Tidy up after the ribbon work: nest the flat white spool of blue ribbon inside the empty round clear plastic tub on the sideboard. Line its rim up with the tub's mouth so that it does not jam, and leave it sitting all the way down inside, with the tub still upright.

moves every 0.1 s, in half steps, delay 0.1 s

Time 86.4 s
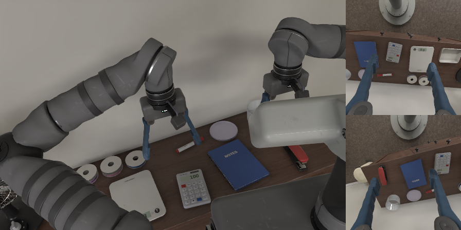C539 R557640395500600500403500475124e638595394 L482633375500600500403500475124e409591341

hold
L497504505500498500500
L489512514500496500500
L478528528502490500500
L466544546502482502495
L452560564502476502500
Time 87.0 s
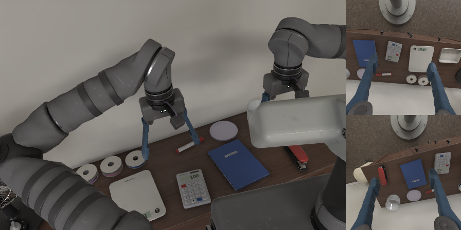C539 R557640395500600500403500475124e638595394 L480634377500600500404500473124e409592340

L441572580504470503500
L433582588504466503500
L430586594505464503496
L427588597505464503500
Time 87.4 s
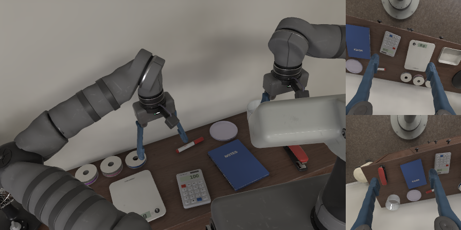C539 R557640395500600500403500475124e638595394 L472645388499600501409499459119e407598340

L427588597505464505500
L425588597505464505500
L427588595505464505495
L427588595505464503500
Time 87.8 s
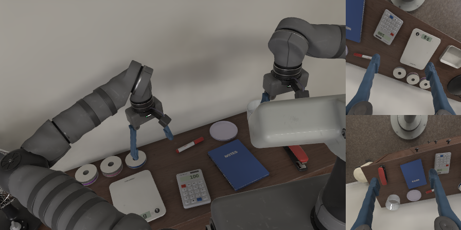C539 R557640395500600500403500475124e638595394 L461659404497600502419499441115e407605342

L427588595505464503500
L427588597505464503500
L429590598505464505496e526552540
L429592596505464505500
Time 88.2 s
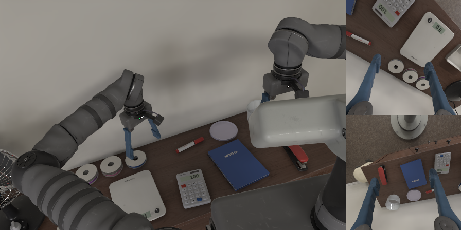C539 R557640395500600500403500475124e638595394 L449673420495600502432499427110e409611346

L432594592505464505500
L436592583507466506500
L444588572507468504500
L456574556505474503500
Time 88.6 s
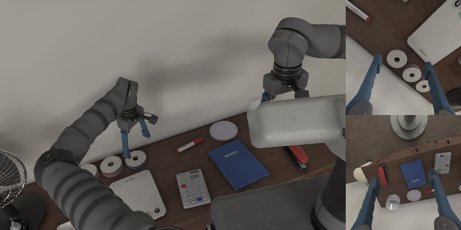C539 R557640396500600500403500475124e638595394 L437690436492600503450498413106e417622356

L467556542504482503500
L480536527504488503500
hold
hold
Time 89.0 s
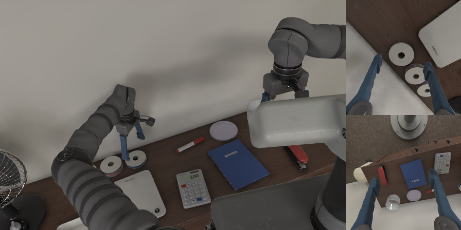C539 R557640396500600500403500475124e638595394 L432699442491600503460499409106e421626359

L499502504502500500500
hold
hold
L500512502
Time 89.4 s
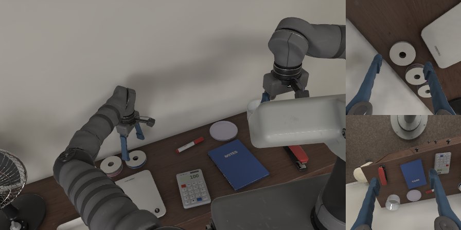C539 R557640396500600500403500475124e638595394 L432699443490599504460500408106e421626359

L497528504
L493556507
L490576508
L490582508
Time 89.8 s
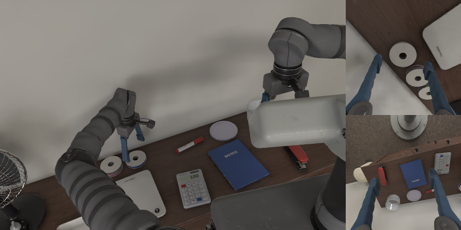C539 R557640396500600500403500475124e638595394 L431703443491599504460500408106e422628359

L491576506
L493558505
L495538503
L496520501
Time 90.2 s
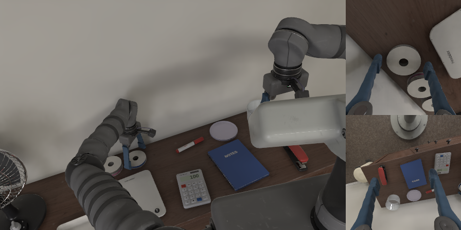C539 R557640396500600500403500475124e638595394 L430715445491600504460500408106e425634361

hold
hold
L500500500500500500472
hold
hold
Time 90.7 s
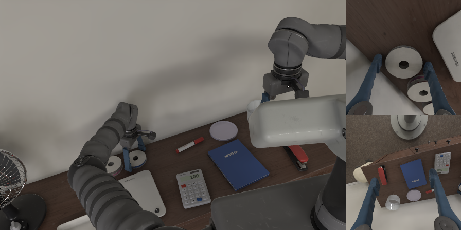C539 R557640396500600500403500475124e638595394 L430718445491599504460500408106e426635361

hold
hold
hold
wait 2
R496502507500500502500 L500492500
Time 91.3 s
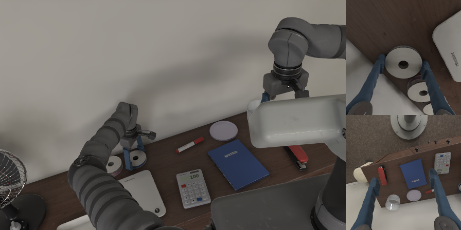C539 R557640396500600500403500475124e638595394 L430718445491599504460500408089e426635361

R492504517501502504492 L502482500
R485508532502504509500 L510462502501500496500
R478512547503506515484 L522446504500498492500
R471516561502506519500 L543430509499496484500
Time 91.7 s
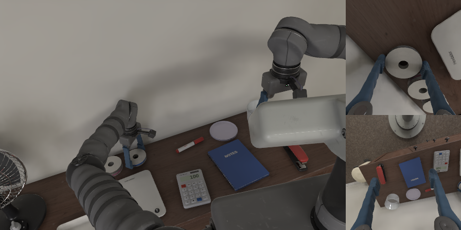C539 R555641399497600501403497477123e638596395 L430714445491600504460501408089e425634361

R464518574503508523482 L567422514501496476500
R461518582505508524500 L594422518501494467500e508484512
R460518584505508526492 L614430522499494463500
R460520586505508526500 L628436524500492459500
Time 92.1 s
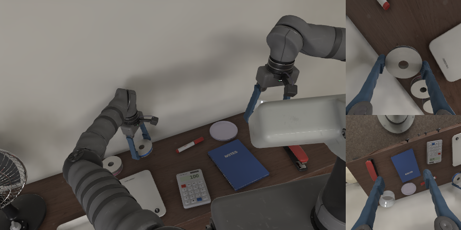C539 R550643410485599503403486480094e639602395 L441702447505600505463506407089e425630362

R460520586505508526491 L636442526501492457500
R460520586507510526500e494552507 L640444525501492455500
R460518584507510526492e493554507 L640444525501492455500
R460520584507510526500 L639444527501492455500
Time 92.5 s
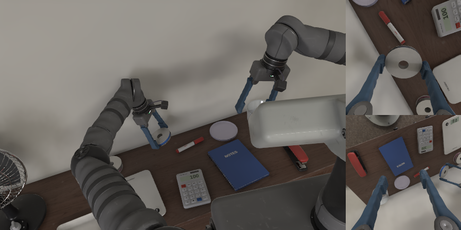C539 R544647424472596506405473484078e638609397 L463693451527596505469514406089e429630365

R460518586507508526492 L639444527501492455500
R460520586507508526500 L639446527502492453500
R460520584505508526491 L639444527502492453500
R460518584505510526500 L637444526501492455500
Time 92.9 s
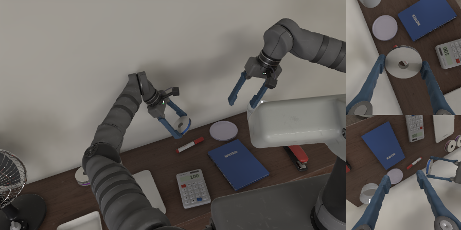C539 R538650438459591510409461488062e636617398 L486684455549587507478520405089e435632368

R460518584505510526492 L637444526501492455500
R463516578505508524500 L626448524500492459500e547536518
R467514569506508522500 L610454523501492464500
R475512552505506517500 L584464517502494472500
